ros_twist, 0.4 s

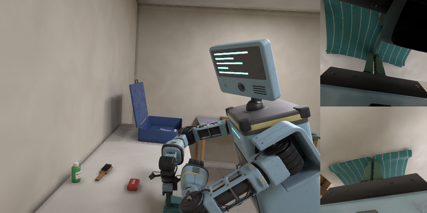R 418 -20 14, -10 0 -100, 1 -100 0, 5. L 325 -15 15, 9 0 -100, 1 -100 0, 5. Base. Camera 374 1017 662, 11 -98 -16, -99 -12 6

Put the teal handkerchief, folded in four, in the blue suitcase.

right_twist: {linear: {x: 0.002, y: 0.001, z: 0.015}, angular: {x: 0.01, y: 0.00, z: 0.00}}
right_gripper: {position: 0.005}
left_twist: {linear: {x: 0.001, y: -0.001, z: 0.018}, angular: {x: 0.01, y: -0.01, z: 0.00}}
left_gripper: {position: 0.006}
cmd_vel: {linear: {x: 0.000, y: 0.000}, angular: {z: 0.000}}
